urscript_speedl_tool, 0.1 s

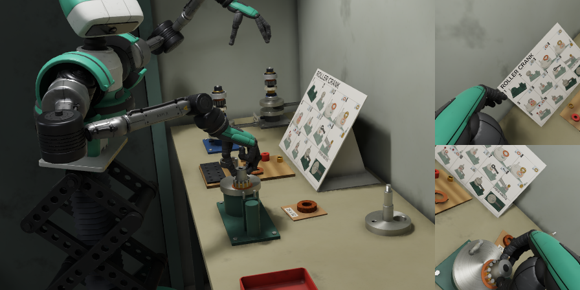R 19 523 1337, 1 100 2, 95 -1 32, 22, tips 14 26 124, 24 64 125, 6 62 125, -10 43 56, -22 41 51. L 83 276 1859, 0 100 -1, -99 0 11, 96, tips 15 12 123, 21 -106 124, 4 -106 125, -13 -107 122, -28 -104 102. Base. Camera 660, -3 32 95, 100 8 0

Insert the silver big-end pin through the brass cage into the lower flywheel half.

speedl(in_tool([0.003, -0.001, 0.028, 0.00, 0.00, 0.00]), a=5) # right
rq_move(236) # right
set_thumb([0.000, 0.000, 0.000]) # right
set_index([0.000, 0.000, 0.000]) # right
set_middle([0.000, 0.000, 0.000]) # right
set_ring([0.000, 0.000, 0.000]) # right
set_little([0.000, 0.000, 0.000]) # right
speedl(in_tool([0.000, 0.000, 0.000, 0.00, 0.00, 0.00]), a=5) # left
rq_move(0) # left
set_thumb([0.000, 0.000, 0.000]) # left
set_index([0.000, 0.000, 0.000]) # left
set_middle([0.000, 0.000, 0.000]) # left
set_ring([0.000, 0.000, 0.000]) # left
set_little([0.000, 0.000, 0.000]) # left
set_base([0.000, 0.000, 0.00])
